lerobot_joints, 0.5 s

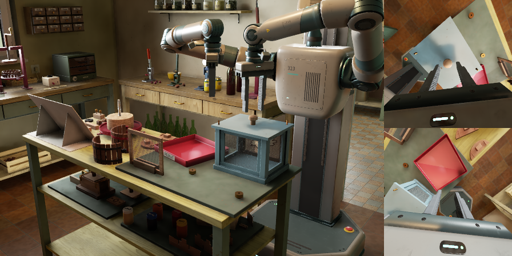R joints 114 56 -85 130 -64 100 -49, 421 -264 262, 0 0 -100, -82 -58 0, 42. L joints 128 12 -109 105 124 -74 143, 497 -21 252, 0 0 -100, 89 -46 0, 53. Torso joints 539. Base. Camera 1662 681 611, -72 -62 -31, -65 76 -1
{"right_j1.pos": 114.2, "right_j2.pos": 55.9, "right_j3.pos": -85.4, "right_j4.pos": 129.7, "right_j5.pos": -63.7, "right_j6.pos": 99.9, "right_j7.pos": -48.6, "right_grip.pos": 33, "left_j1.pos": 127.5, "left_j2.pos": 12.4, "left_j3.pos": -108.9, "left_j4.pos": 104.6, "left_j5.pos": 124.0, "left_j6.pos": -73.6, "left_j7.pos": 143.5, "left_grip.pos": 41, "t1.pos": 539.4, "forward.pos": 0.0, "left.pos": 0.0, "turn_left.pos": 0.0}

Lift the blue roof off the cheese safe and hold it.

{"right_j1.pos": 114.2, "right_j2.pos": 55.9, "right_j3.pos": -85.4, "right_j4.pos": 129.7, "right_j5.pos": -63.7, "right_j6.pos": 99.9, "right_j7.pos": -48.6, "right_grip.pos": 33, "left_j1.pos": 124.9, "left_j2.pos": 12.1, "left_j3.pos": -110.8, "left_j4.pos": 107.1, "left_j5.pos": 120.4, "left_j6.pos": -70.1, "left_j7.pos": 145.7, "left_grip.pos": 41, "t1.pos": 539.4, "forward.pos": 0.0, "left.pos": 0.1, "turn_left.pos": 0.0}
